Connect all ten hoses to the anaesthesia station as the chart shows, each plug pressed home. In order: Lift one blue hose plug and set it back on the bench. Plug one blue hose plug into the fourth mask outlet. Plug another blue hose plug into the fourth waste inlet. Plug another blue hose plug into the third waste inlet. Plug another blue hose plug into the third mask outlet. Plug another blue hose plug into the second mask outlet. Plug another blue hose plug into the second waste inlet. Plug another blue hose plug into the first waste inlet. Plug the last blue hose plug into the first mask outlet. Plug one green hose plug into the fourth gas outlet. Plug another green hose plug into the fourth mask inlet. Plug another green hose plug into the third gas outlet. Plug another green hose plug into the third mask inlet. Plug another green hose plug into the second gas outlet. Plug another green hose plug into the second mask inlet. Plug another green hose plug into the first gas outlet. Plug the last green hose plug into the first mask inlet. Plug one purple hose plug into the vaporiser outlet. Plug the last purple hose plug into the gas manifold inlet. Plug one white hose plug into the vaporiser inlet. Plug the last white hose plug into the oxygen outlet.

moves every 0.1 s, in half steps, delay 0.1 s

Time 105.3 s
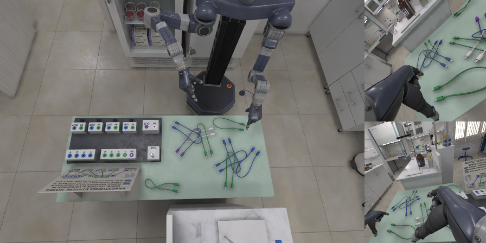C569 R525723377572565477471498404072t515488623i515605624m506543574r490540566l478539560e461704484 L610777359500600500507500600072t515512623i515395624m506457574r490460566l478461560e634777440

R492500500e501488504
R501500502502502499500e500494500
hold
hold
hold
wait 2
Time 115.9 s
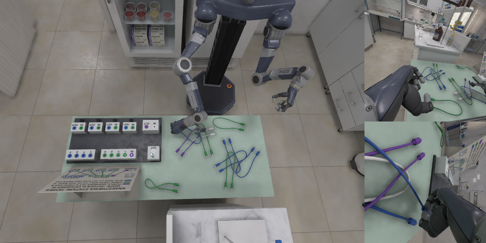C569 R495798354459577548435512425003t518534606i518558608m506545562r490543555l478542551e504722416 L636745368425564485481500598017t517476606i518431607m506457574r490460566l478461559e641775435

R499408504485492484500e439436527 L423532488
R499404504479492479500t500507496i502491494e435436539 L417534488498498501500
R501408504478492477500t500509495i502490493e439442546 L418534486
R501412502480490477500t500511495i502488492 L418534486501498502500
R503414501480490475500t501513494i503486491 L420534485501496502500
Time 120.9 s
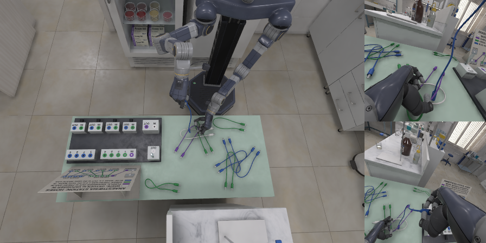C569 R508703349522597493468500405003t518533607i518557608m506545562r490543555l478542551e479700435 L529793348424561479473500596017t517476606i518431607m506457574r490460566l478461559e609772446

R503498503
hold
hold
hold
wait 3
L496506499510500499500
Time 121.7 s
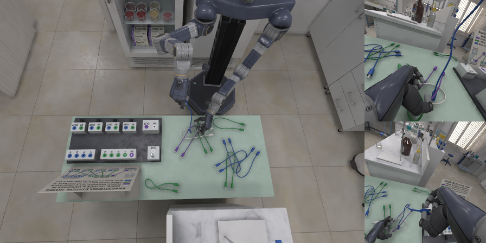C569 R508703349522597493468500405003t518534607i519557608m506545562r490543555l478542551e479701435 L529793348424561479473500596017t517476606i518431607m506457574r490460566l478461559e609772446

L489516497521500500500
R503498501 L484520497525500501500
L482524495527500500500
L472526496523500499500
L466524498518500498500
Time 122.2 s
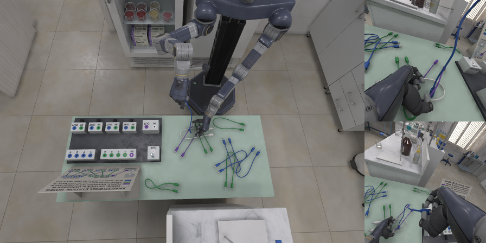C569 R508703349522597493468500405003t518534607i519557608m506545562r490543555l478542551e479701435 L525798348424565490473483595017t517476606i518431607m506457574r490460566l478461559e605767441

L471516501
R503498503 L484506501
L492502502500500500500
hold
Lr500500499
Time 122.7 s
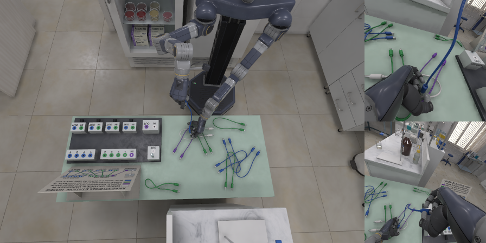C569 R508703349522597493468500405003t518534607i519557608m506545562r490543555l478542551e479701435 L518802347425566496473475593017t517476606i518431607m506457574r490460566l478461559e600760436

hold
hold
hold
L503496503r501500500
hold
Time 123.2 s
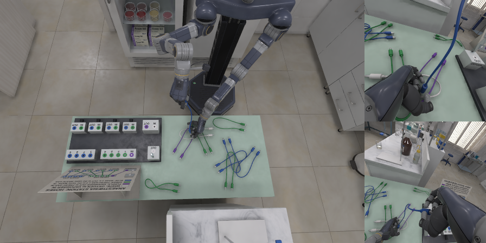C569 R508703349522597493468500405003t518534607i519557608m506545562r490543555l478542551e479701435 L518802347425566496473475593017t517476606i518431607m506457574r490460566l478461559e600760436

L503498503
L503498503
hold
hold
Lr499500501
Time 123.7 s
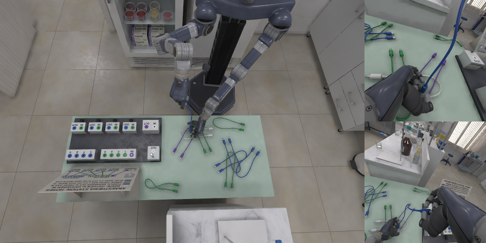C569 R508703349522597493468500405003t518534607i519557608m506545562r490543555l478542551e479701435 L518802347425566496473475593017t517476606i518431607m506457574r491460566l478461559e600760436

hold
hold
hold
L504500499
L505500496
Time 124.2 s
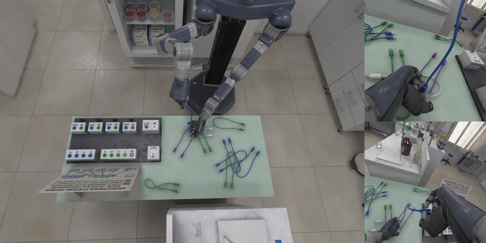C569 R508703349522597493468500405003t518534607i519557608m506545562r490543555l478542551e479701435 L519802347425566496473475593017t517476606i518431607m506457574r490460566l478461559e600760436

hold
hold
hold
Lt500495500i500504500
L500498500
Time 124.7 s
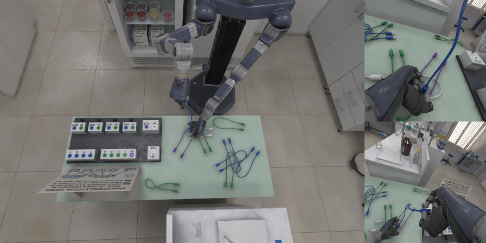C569 R508703349522597493468500405003t518534607i519557608m506545562r490543555l478542551e479701435 L519802347425566496473475593017t517476606i518431607m506457574r490460566l478461559e600760436

Li500504500
Li500504500
Rt502510494i501492496 Lt500499500i500504500
Lt500498500i500504500
Lt501497500i501505500
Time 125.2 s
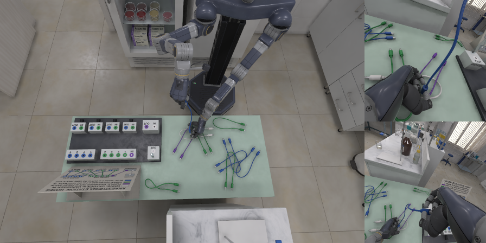C569 R508703349522597493468500405003t518534607i519557608m506545562r490543555l478542551e479701435 L519802346425566496473475593009t517470606i518437607m506457574r490460566l478461559e600759435

Lt501497500i501505500
Rt501512493i501490494 Lt500497500i500505500
Rt501513492i501489493 Lt500499500i499500500
Rt501512493i502490494 Lt500498498i500503498r500500499
Rt501513492i503489493 Lt501494497i502507496m500500497r500500497l501499498
